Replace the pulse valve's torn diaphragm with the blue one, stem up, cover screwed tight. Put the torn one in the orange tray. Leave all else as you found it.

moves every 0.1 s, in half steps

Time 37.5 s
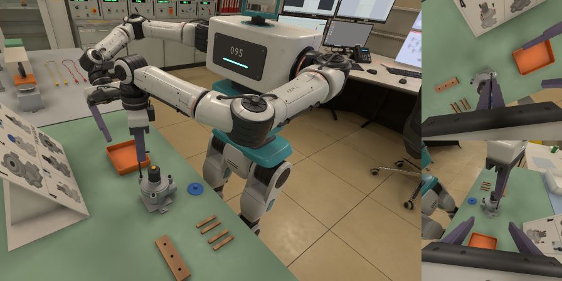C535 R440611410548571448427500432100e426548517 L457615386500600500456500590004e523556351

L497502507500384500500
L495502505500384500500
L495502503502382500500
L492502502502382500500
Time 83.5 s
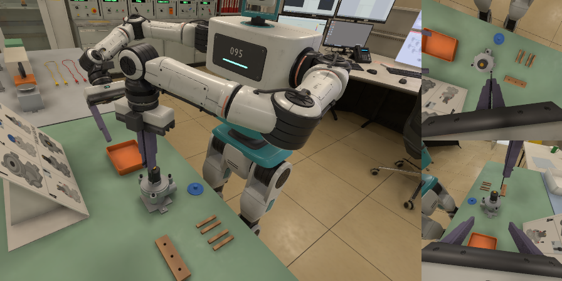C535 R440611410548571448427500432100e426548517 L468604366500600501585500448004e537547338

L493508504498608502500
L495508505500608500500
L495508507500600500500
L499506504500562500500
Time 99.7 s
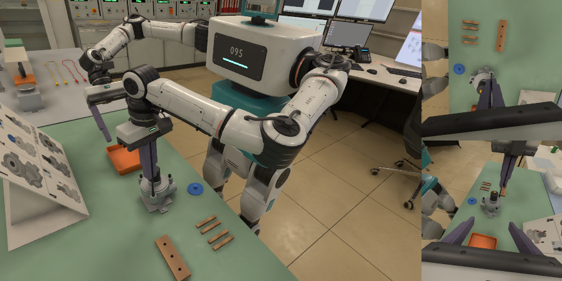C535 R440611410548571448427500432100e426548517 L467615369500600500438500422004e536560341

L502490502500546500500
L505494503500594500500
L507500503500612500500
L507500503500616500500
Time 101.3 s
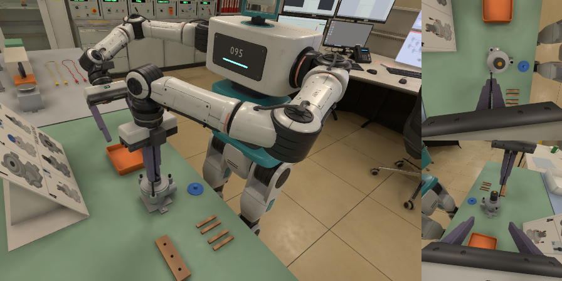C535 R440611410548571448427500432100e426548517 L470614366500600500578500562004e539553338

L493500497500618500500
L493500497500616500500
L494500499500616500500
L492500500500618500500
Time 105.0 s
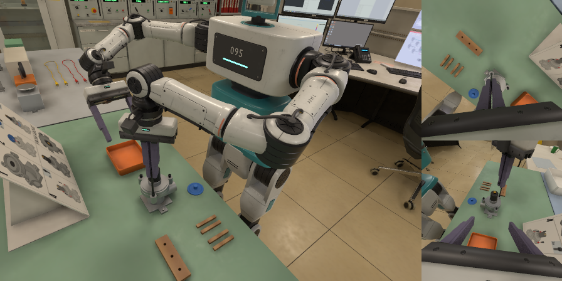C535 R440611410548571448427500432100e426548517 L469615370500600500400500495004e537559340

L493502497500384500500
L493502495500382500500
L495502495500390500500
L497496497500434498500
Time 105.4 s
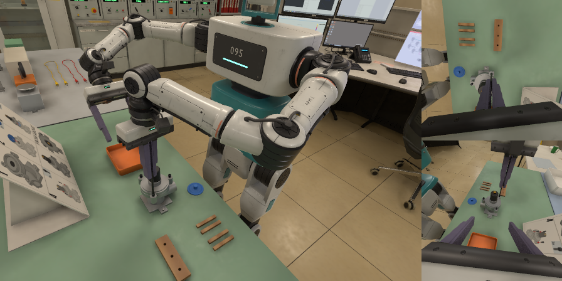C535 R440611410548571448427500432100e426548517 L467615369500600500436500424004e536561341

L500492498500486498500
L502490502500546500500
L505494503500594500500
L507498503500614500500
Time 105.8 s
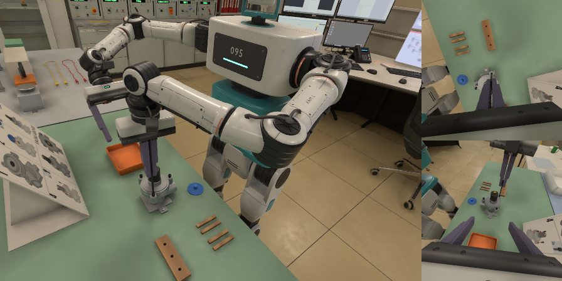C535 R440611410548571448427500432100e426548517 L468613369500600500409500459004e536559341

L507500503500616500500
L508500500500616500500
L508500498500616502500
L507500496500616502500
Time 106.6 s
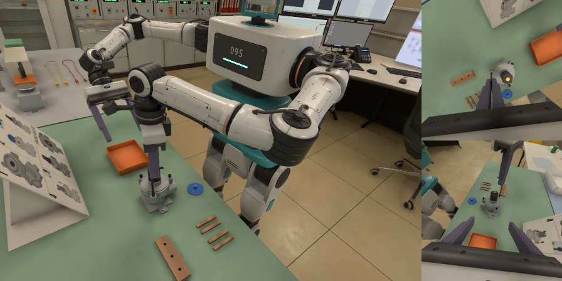C535 R440611410548571448427500432100e426548517 L471613368500600500479500598004e539556338

L500500492500616500500
L498500492500618500500
L496500493500618500500
L497500495500616500500
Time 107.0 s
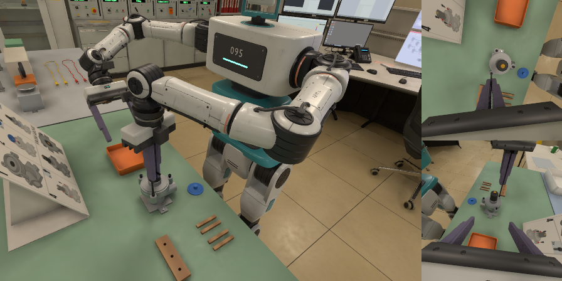C535 R440611410548571448427500432100e426548517 L470614366500600500563500577004e539554338

L495500495500616500500
L493500495500616500500
L491500498500618500500
L492500502500618500500
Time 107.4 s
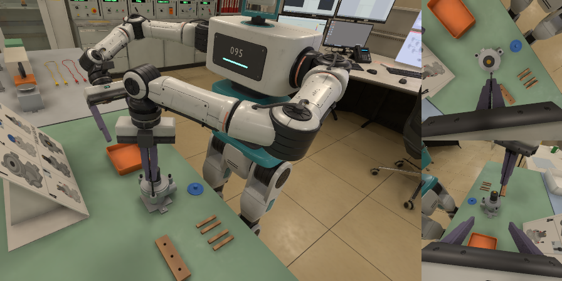C535 R440611410548571448427500432100e426548517 L469614366500600500600500499004e538553338

L492500502500616500500
L494498501500616500500
L495498503500616500500
L495500505500606500500
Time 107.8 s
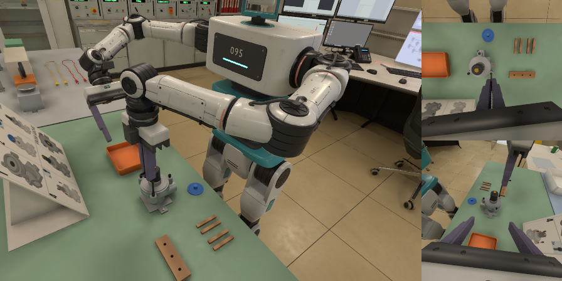C535 R440611410548571448427500432100e426548517 L468613366500600500563500423004e537552339

L495500505500588500500
L497500505500560500500
L500502502500534500500
L500506500500514500500
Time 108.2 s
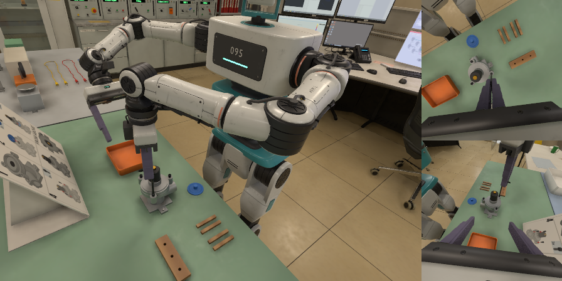C535 R440611410548571448427500432100e426548517 L467614367500600500528500404004e536551339

L500510500
L500508500500500500500
hold
hold
L503502497500452500500
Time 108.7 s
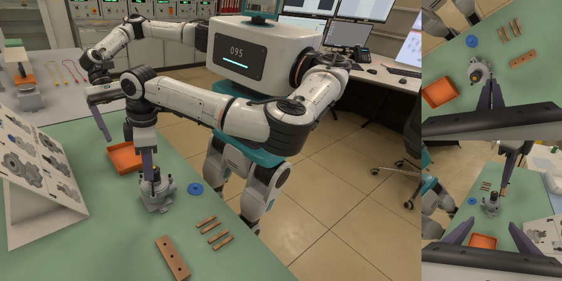C535 R440611410548571448427500432100e426548517 L467615367500600500528500404004e536552339

L505502495500402500500
L505502495500384500500
L507502494500384500500
L507502496500384500500
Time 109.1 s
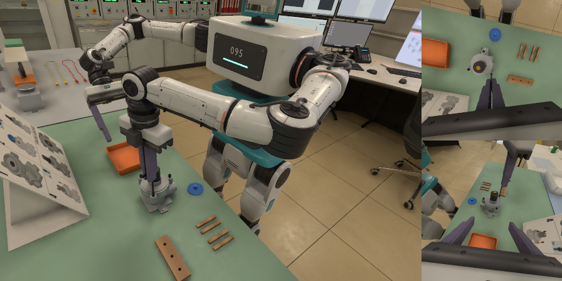C535 R440611410548570448427500432100e426548517 L468615366500600500589500454004e538552338

L508502498502382500500
L508502500502382498500
L509502502500384498500
L507502505500384500500e504516499
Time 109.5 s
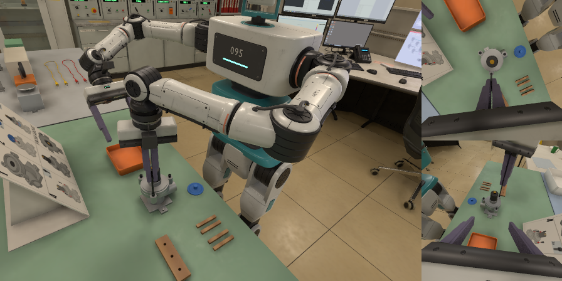C535 R440611410548571448427500432100e426548517 L470615366500600500592500540004e539554338

L507502505500384500500
L505502505500384500500
L503502505500384498500
L502502508500384498500
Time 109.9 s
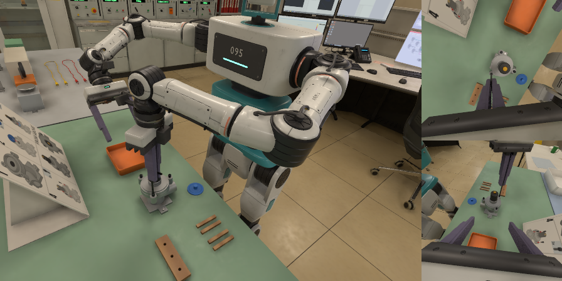C535 R440611410548571448427500432100e426548517 L471615367500600500527500596004e539556338

L502502508500384500500
L499502506500384500500
L497502507502382500500
L495502505500382498500
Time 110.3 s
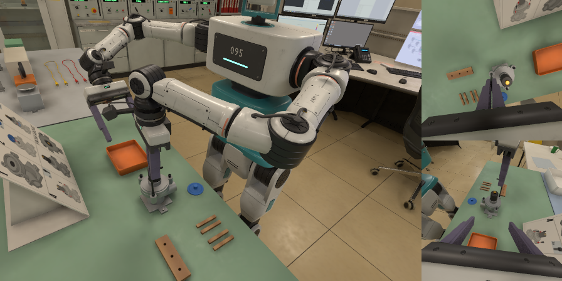C535 R440611410548571448427500432100e426548517 L470615369500600500441500581004e539558339

L495502505500384498500
L495502503500384500500
L494502501500384500500
L492502500500384500500
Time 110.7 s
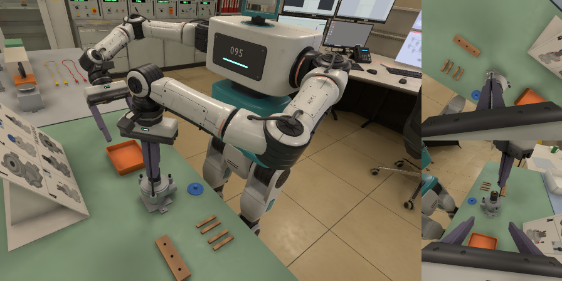C535 R440611410548571448427500432100e426548517 L469614370500600500400500506004e537560340

L493502497500384500500
L493502495500384500500
L493502495502392500500
L497502497500432498500
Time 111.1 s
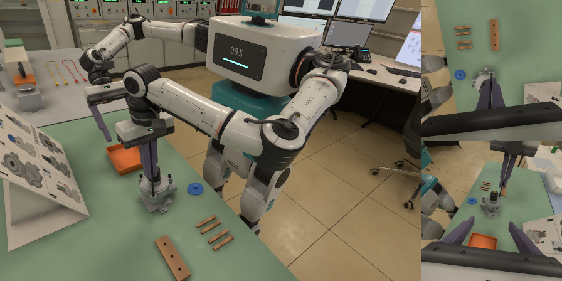C535 R440611410548571448427500432100e426548517 L467614369500600500431500428004e536562341

L500502500500476498500
L500502500
hold
L500498500
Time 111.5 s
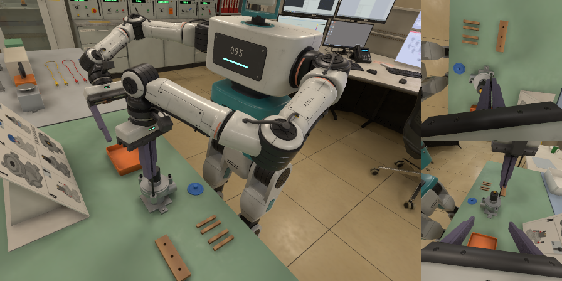C535 R440611410548571448427500432100e426548517 L467614369500600500439500421004e535562342

L500480500
L502452500
L505422497500502502500e500442490
R502500498502502500500 L514406491499506504500e516410478
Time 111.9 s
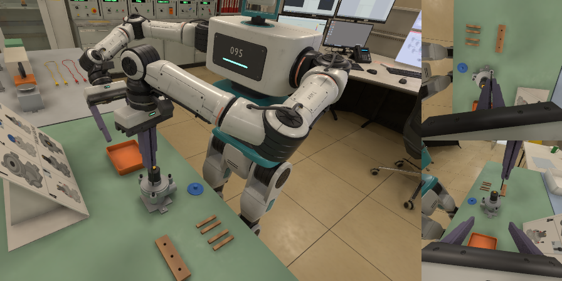C535 R440611410548571448426500432100e426548517 L468602368499600500438499422004e535556340

R513500487507508503500e500500498 L539420473500516508500e556416459
R527502474511516506500e495484485 L567444459501528514500e595456446
R546504457520528506500e490466463 L583466449500534518500e617490444
R557504444525538509500e486450438 L588478444498534519500
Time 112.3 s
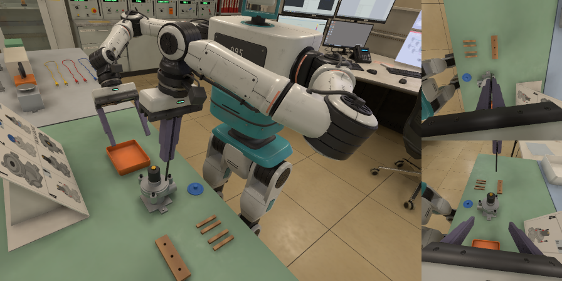C535 R448612403537578450416504445100e425545512 L483591359487599500424490436004e554544330

R559504444525542509500e488434419 L584484445496534517500
R556502447523542509500e494432401 L581486449496532517500
R555502445521542510500e504434387 L579486450496532517500
R557502444519544510500 L579486448493532516500
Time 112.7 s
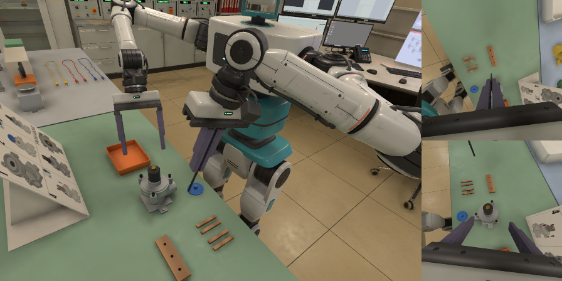C535 R460612390515588455403503475100e424530490 L501587348473596501413476458004e583547325

R549502452514540509500 L570488456493526514500
R535500466508530507500 L552490468494520511500
R518500482503518503500 L529494481495512507500
hold
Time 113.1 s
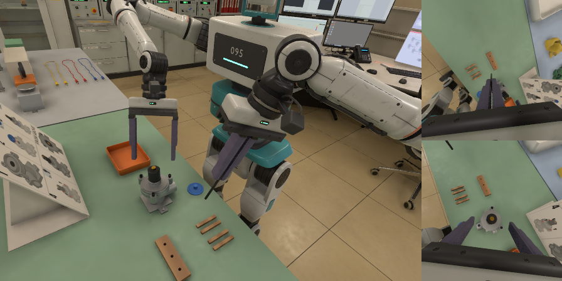C535 R467612384502591459400500494100e429523471 L511585341466594501410467470004e603548328

R500500498 L502500500
R500500500 L500500500
hold
hold
R501514494500500500484
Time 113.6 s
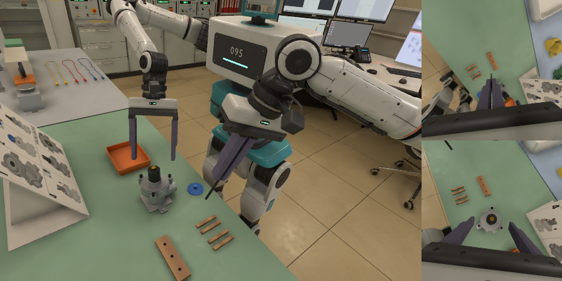C535 R467613384503591458400500494100e429523471 L511585341466594501410468470004e603548328

R501528487500500500464
R501538485
R500540484500500500462
R500536484
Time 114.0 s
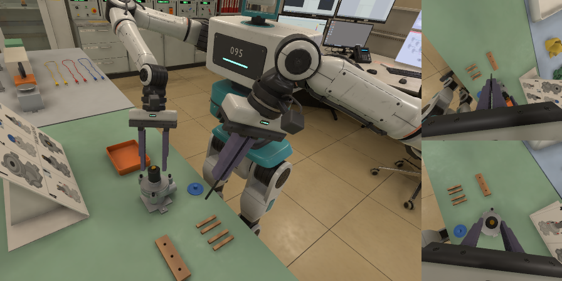C535 R467621380503591459400500493050e429528466 L511585341466594501410468470004e603548328

R501528487
R501516494e505502487
Re505496493
hold
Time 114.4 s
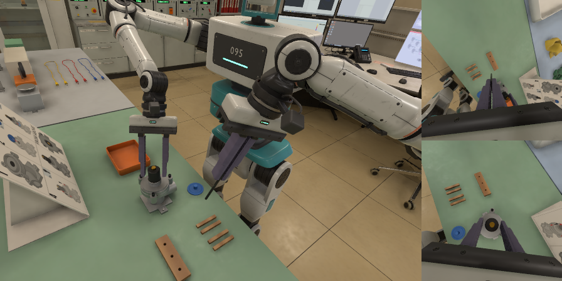C535 R467624379503591459400500493050e429529464 L511585341466594501410468470004e603548328

R500498500500500500460
R500500500500500500460
R500500500500500500460
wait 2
R500500500500500500465
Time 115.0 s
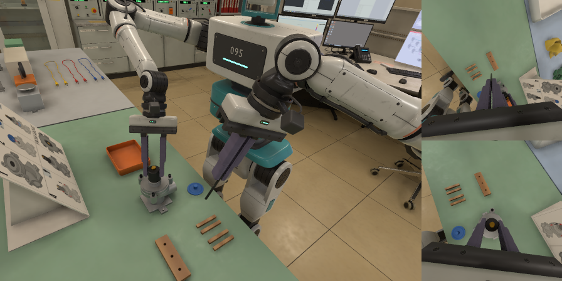C535 R467624379503591459400500493035e429529464 L511585341466594501410468470004e603548328

hold
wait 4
R500494498
R500486500
R502472498
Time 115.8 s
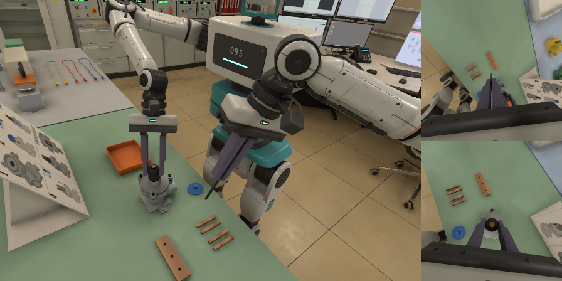C535 R468622379503591459400500493035e429529464 L511585341466594501410468470004e603548328

R500464500
R500460500
R500466500
R500480500
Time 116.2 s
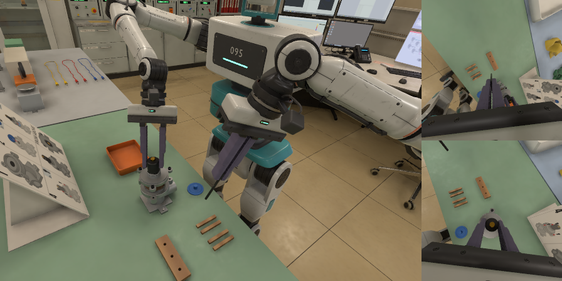C535 R467615379502591459400500493035e430525466 L511585341466594501410468470004e603548328

hold
hold
hold
R492498483
R480498464500502500500
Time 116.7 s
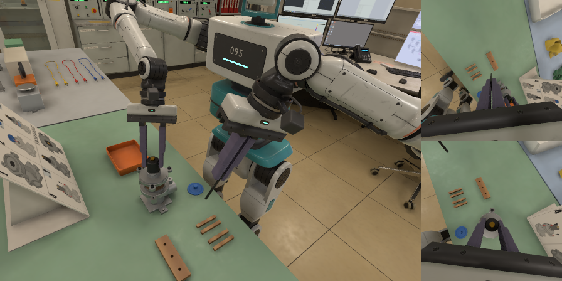C535 R467615378503591459400500493035e430525465 L511585341466594501410468470004e603548328

R466498440500504500500
R456498424
R452498414498504500500e519518449
R452500412498506500500
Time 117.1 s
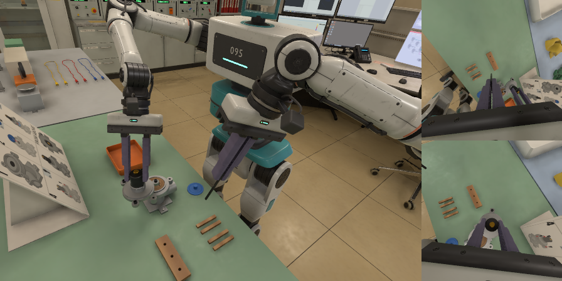C535 R458615362502591460400501496035e433529456 L511585341466594501410468470004e603548328

R456518420
R463540434
R477568462496502501500
R491586488
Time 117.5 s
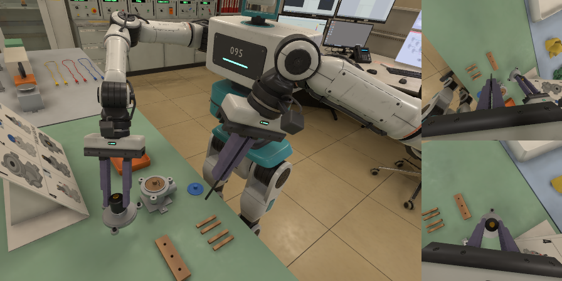C535 R450624348501591459400501498035e437539446 L511585341466594501410468470004e603548328

R498582500
R500562502500500502500
R500540502
R500524500
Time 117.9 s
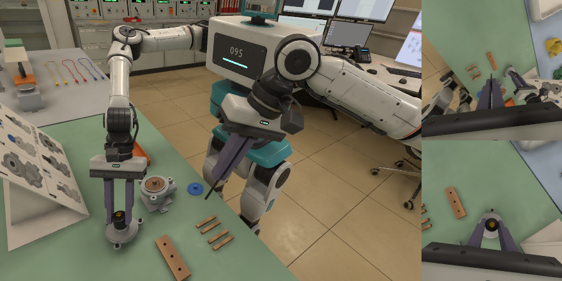C535 R450638347501591459400500498035e438548444 L511585341466594501410468470004e603548328

R498516500
R500512502
R502506502
hold
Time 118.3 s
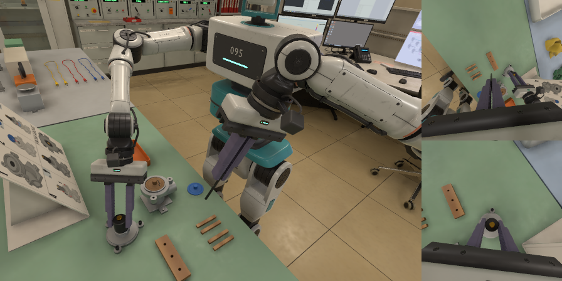C535 R450641347500591459400500498035e439550443 L511585341466594501410468470004e603548328

hold
R500502500500500500520
hold
hold
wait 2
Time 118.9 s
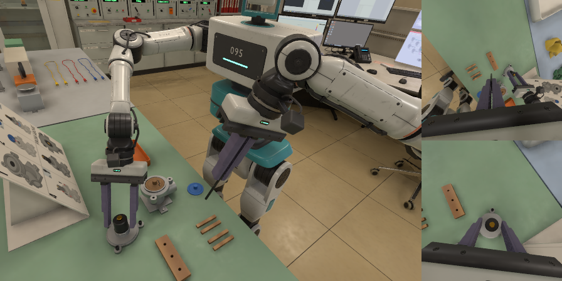C535 R450642347500591459400500498055e439550443 L511585341466594501410468470004e603548328

hold
R501492504
R500476510
R501454522
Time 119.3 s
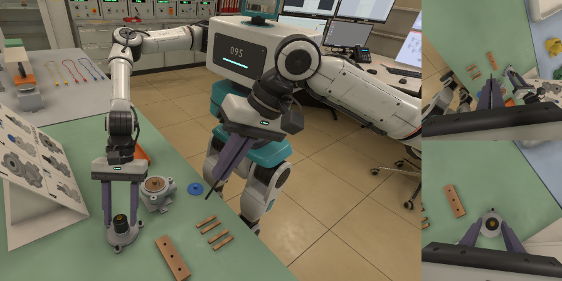C535 R450639348500591459400500498055e438548444 L511585341466594501410468470004e603548328

R504436536
R515434550e477438544
R528444563502498500500e478438550
R539460575502496500500e480452549
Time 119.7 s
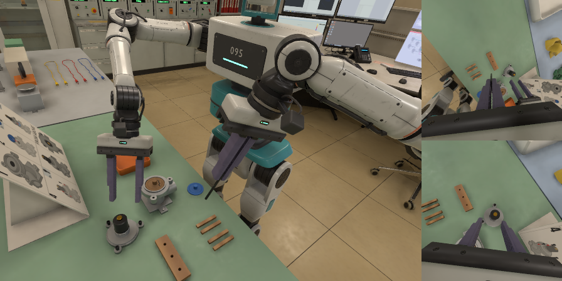C535 R454626359500591458400499498055e433535453 L511585341466594501410468470004e603548328

R543478583502496500500e481460553
R545492584502496498500e484472549
R545498582502496498500
R538502569502496500495
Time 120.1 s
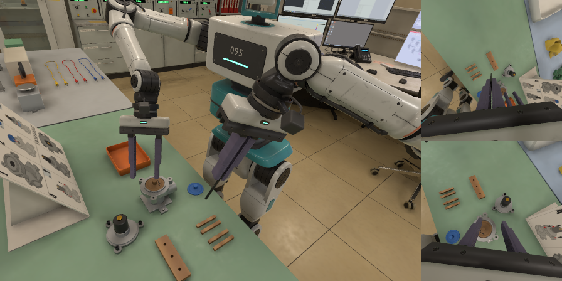C535 R463622377502591458400500495055e429529465 L511585341466594501410468470004e603548328

R528504551
R517502529
R507502513
hold
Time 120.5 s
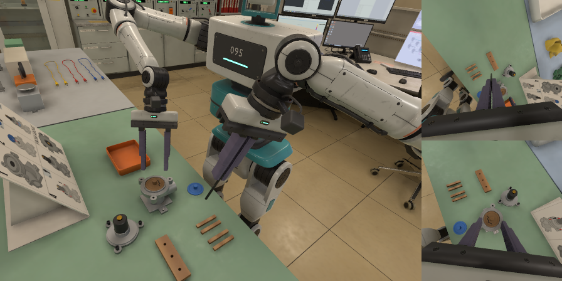C535 R467623385502591459400500494055e428528468 L511585341466594501410468470004e603548328

hold
hold
hold
hold
R499510494500498500492
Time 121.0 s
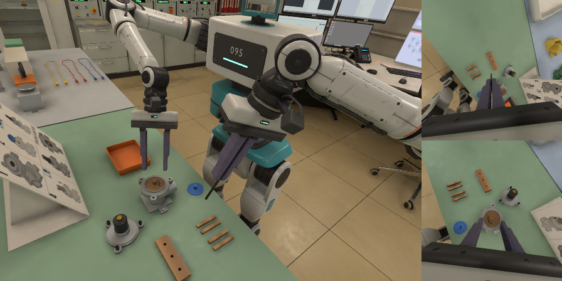C535 R467623385502591459400500494050e428528468 L511585341466594501410468470004e603548328

R499522488500498500483
R501530487500500500500
R501532487500502500493e502518481
R499528488e504516481
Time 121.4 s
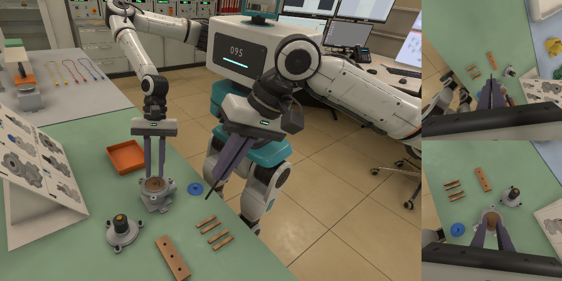C535 R467629382502591459400500494026e428532464 L511585341466594501410468470004e603548328

R499524488e503514485
Re501510494
R502504498
hold
